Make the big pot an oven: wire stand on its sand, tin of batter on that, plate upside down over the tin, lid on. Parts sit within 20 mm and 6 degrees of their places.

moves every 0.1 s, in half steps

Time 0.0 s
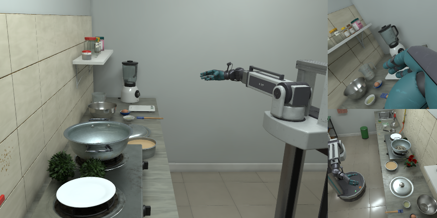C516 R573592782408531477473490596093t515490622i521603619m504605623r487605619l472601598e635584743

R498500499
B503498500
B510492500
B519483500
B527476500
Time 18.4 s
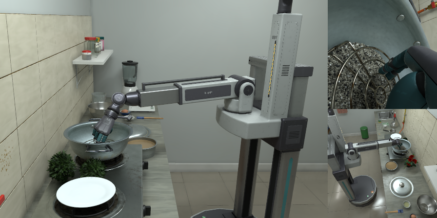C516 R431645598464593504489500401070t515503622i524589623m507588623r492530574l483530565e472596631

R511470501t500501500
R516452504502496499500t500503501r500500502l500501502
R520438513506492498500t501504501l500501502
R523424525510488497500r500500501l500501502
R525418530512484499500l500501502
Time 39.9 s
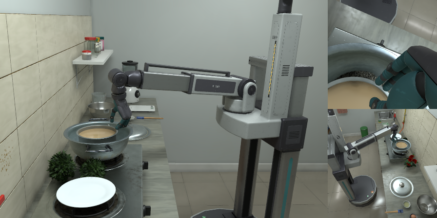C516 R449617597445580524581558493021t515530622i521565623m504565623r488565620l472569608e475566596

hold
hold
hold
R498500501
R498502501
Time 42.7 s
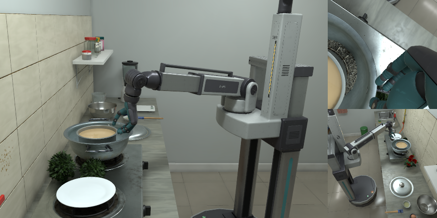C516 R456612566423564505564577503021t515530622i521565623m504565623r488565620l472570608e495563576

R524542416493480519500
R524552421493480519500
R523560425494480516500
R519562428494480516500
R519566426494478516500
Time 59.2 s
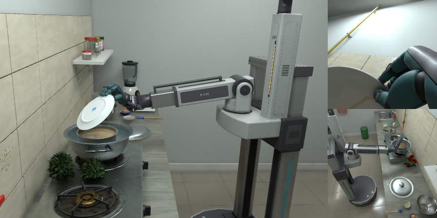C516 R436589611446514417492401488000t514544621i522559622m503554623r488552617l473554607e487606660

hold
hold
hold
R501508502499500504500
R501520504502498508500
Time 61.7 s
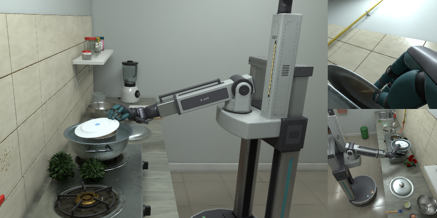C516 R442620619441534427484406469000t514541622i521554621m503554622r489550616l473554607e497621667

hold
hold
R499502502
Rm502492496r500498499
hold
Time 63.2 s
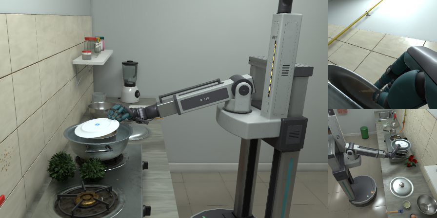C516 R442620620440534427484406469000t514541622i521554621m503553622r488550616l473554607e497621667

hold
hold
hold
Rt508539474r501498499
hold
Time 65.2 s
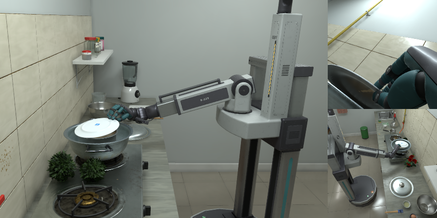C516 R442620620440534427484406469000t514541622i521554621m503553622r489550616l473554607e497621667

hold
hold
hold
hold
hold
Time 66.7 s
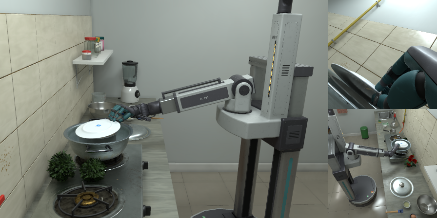C516 R444621618444549433476413457003t514537623i518554621m503554622r489551616l473554607e500615666

R495500497526500480500t500503499i500501500l500501500
R495500497526500482500t500502498i500503501m500502500r500502500l500503500
R498500499524500483500t500499498i500507502m500506500r500506501l500505501
R500498500522500483500t500503497i501504501m501503500r499506502
R501498504521500486500t500500497i501505501m501505500r499508502l500505500
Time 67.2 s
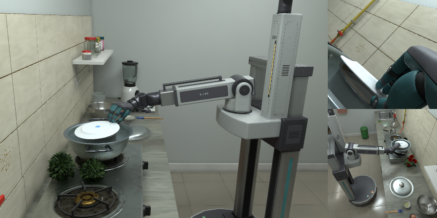C516 R444622617455571447463431439012t514533623i518560622m502560623r489556617l473559608e499602664

R502500506518500489500t501498498i502507501m501506500r499511502l500507500
R504500507514500490500t501493498i502511501m501509500r500512502l501507500
R507498509510500491500t501490500i502512500m501510500r500512501l501508500
R505490511t500491501i501509500m501508500r500511501l500509500
R506480513502500499500t500498501i500501500m500501500r500504500l499504500
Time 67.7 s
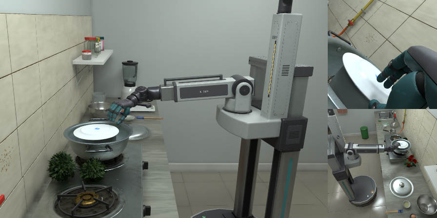C516 R446622620461581455457441431034t515524621i521574623m504572623r488573619l473570608e499596664

R509470516t500498501i500502500m500501500r500504500l499506500
R511460518t500495501i500505500m500504500r500505500l500507499
R514450521t500491500i500509500m500509500r500509500l500509499
R515446525t500490500i500509500m500510500r500509500l500509498
R512458520
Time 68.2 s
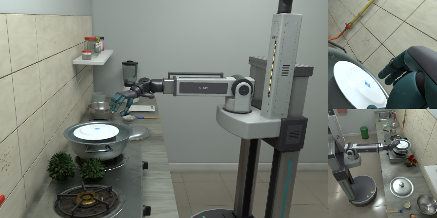C516 R450610625461581456457442431050t515516622i521582623m504580623r488582620l473581607e503586669

R506474513i500502500m500503500r500502500l500504499
R502488506i500499500r500499500
hold
hold
hold
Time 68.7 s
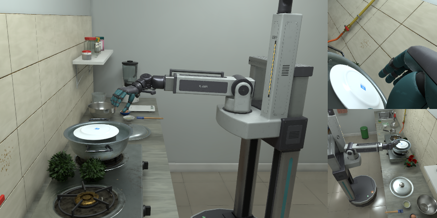C516 R451606627461581456457441431055t515512622i521583623m504582623r488584619l472584606e504583670

R496504514502502499500t500496500i500504500m500504500r500504500l500504499
R494510529504504499500t500494500i500506500m500507500r500506500l500506498
R490518553508508500500t500494500m500506500
R487526574511512501500
R487532587512514499500
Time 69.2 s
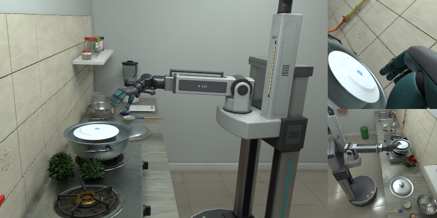C516 R449610638458583462453445431067t515506622i521589623m504589623r488589620l472590604e505585676

R488536597516516498500
R490536596516516498500
R492538598516516498500
R494540597515516496500
R496540597515516496500
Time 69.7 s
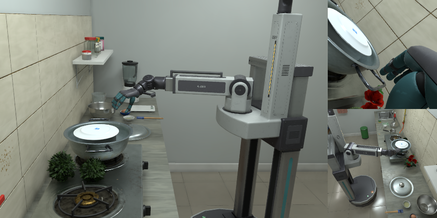C516 R447620665456588480442455432068t515506622i521589623m504589623r488589620l472590604e507588691

R496540597515516496500
R498540596515516496500
R500540596515516494500
R502542595515516494500
R502542595515516494500
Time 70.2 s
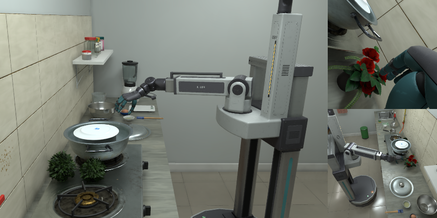C516 R447632693458591498431467436068t515506622i521589623m504589623r488589620l472590604e509594705

R501542593515516494500
R502544595515516494500
R504544595515514494500
R505542592515514496500
R505542594515516496500
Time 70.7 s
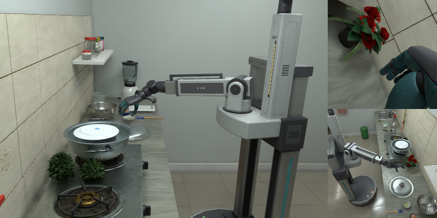C516 R449644720464592515421478443068t515506622i521589623m504589623r488589620l472590604e509600719

R504542595517516493500
R503542593517514493500
R501540585515512496500
R502536581513512496500
R502526558512510497500
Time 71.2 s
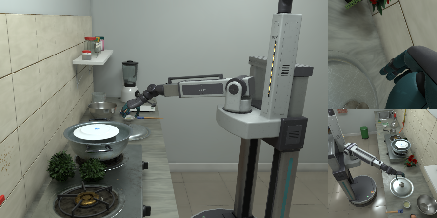C516 R450655745471590531413489451068t515506622i521589623m504589623r488589620l472590604e508607732

R499516534508506498500
R497508513
R499502502
hold
hold
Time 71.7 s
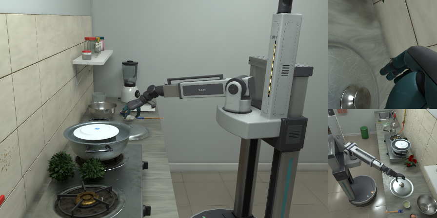C516 R451657750472590535412491453068t515506622i521589623m504589623r488589620l472590604e508609735

hold
hold
hold
R497500497
hold
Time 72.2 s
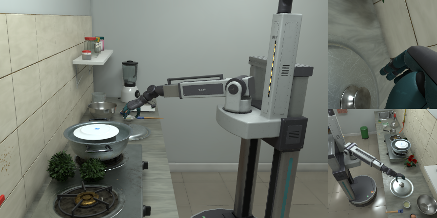C516 R451657750472590535412491453068t515506622i521589623m504589623r488589620l472590604e508609734

hold
hold
R497510503
R492522508
R487536514
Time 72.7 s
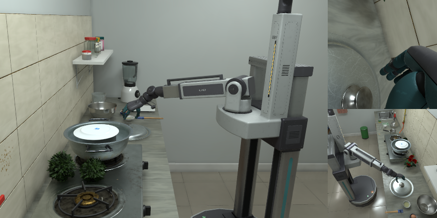C516 R450659751472590535412491453068t515506622i521589623m504589623r488589620l472590604e507611735

R484548517
R484552517
R484544517
R489534513
R492524508
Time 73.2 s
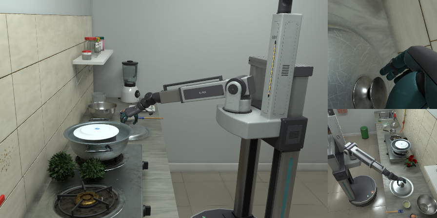C516 R446671755472590535412491453068t515506622i521589623m504589623r488589620l472590604e503621740

hold
R498504499
Rt500501500i500499500m500498500r500499500l500499501
Rt500505500i500495500m500495500r500495500l500496501
hold
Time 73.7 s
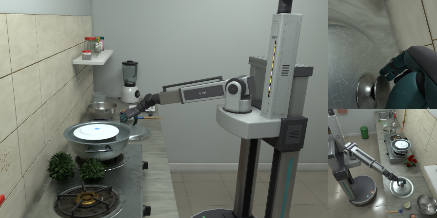C516 R446673756472590535412491453067t515506622i521588623m504588623r488589619l472590604e502623740

Ri500495500m500495500r500495500l500497501
Rt500502500i500495500m500495500r500495500l500501500
Rt500502500i500494500m500495500r500495500l500501500
Rt500502500i500495500m500495500r500495500l500497501
Rt500503500i500499500m501500500r500495500
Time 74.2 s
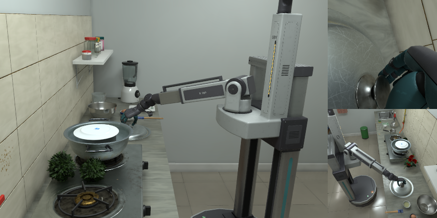C516 R446673756472590535412491453054t515512622i521580623m504581623r488581620l472587605e502623740

Rt500504500i500501500m500501500r500495500l500496501
Rt500504500r500495500l500495501
Rt500504500r500495500
Rt500503500r500495500l500498500
Rt500503500r500495500l500499500
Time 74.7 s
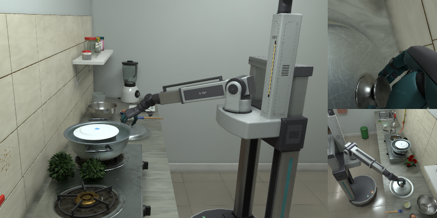C516 R446673756472590535412491453048t515517622i521580623m504581623r488572620l472580607e502623740

Rr500495500l500496501
Rt500502500r500495500l500493501
Rt500504500r500495500l500490501
Rr500494500l500491500
Rt500503499i500498500m500499500r500508500l500504500
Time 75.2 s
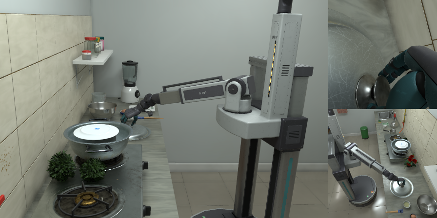C516 R446673756472590535412491453046t515520622i521580623m504581623r488565620l472570608e503623740

Rt500510498i500494500m500497500
Rt501517495i500490499m500494499
Rt501519495i500489499m500494499
Rt501519495i500488499m500492499l501499500
Rr500499500l501498500
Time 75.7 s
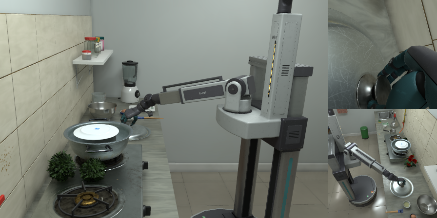C516 R446673756472590535412491453040t516524621i521578623m504580623r488574620l472577607e503623740

hold
Rt500515496i499490499m501491498r500497500l500498500
Rt499512497i499492499m501492498r500498500
Rt499509498i499494499m501493498
R499496498
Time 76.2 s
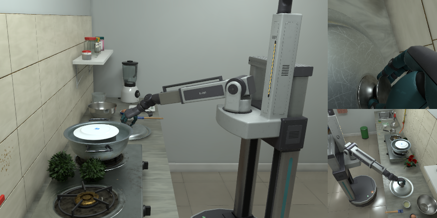C516 R446673756472590535412491453036t516526621i521575623m504579623r488572620l473574607e502623740

hold
Rt499511497
R500498500t499513497i499493500m500493499
Rt500515496i499492500m500492499
Rt500516495i499491499
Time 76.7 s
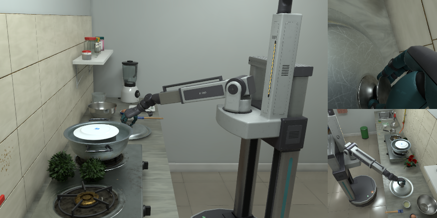C516 R446673756472590535412491453036t516525621i521575623m504578623r488572620l473574607e503623741

R499490498t499510497i499494499m501494498
R499478498
R500460492502498499500t499510498
R500440479500494500500t499511498m501493499
R500422465500490500500t500513497i500493499
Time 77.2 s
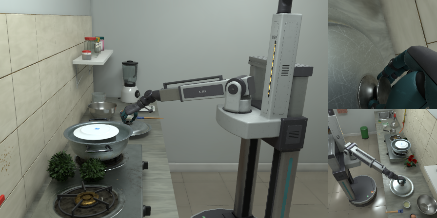C516 R446667755472589535413491452037t516525621i521574623m504578623r488572620l473574607e503616739

R502414454500486500500t500516496i500492499m500492499
R503410445498484501500t500517495m500492498
R502410439498482501500
R501412437498482501500i499492499
R499416436498482501500
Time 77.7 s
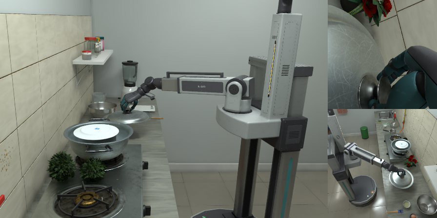C516 R447641739467590529421490439036t515526621i521574623m504579623r488572620l473574607e505595731

R498420432500482500500
R496422426500482500500
R495428422498482501500
R493432417496482501500
R490440413499482502500
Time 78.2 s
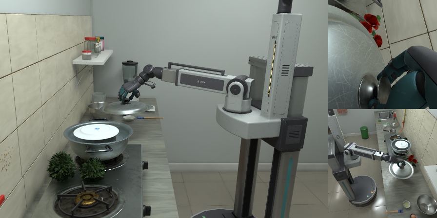C516 R446620718462590523433490427036t515526621i521574623m504579623r488572620l473574607e504579719

R489446410499482502500
R488450404498484501500t501515496m501491498
R486456404498484501500
R485462402498484501500
R484468399498486501500
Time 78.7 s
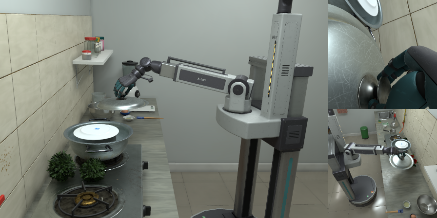C516 R443607692458589516445489417036t516526621i521574623m504578623r488572620l473574607e500568702

R484476399498486501500
R484480397498486501500
R484482399499486502500
R484486397499486502500
R483492395498488501500
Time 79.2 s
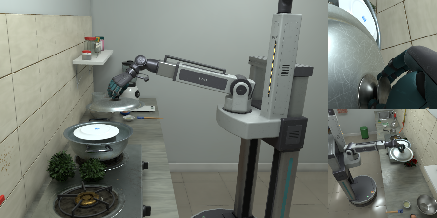C516 R439602664456589511456489411036t516526621i521574623m504578623r488572620l473574607e494564682

R483496395498488501500
R484498397498488501500
R484500399498488501500
R484502397498488501500
R486506396498490501500
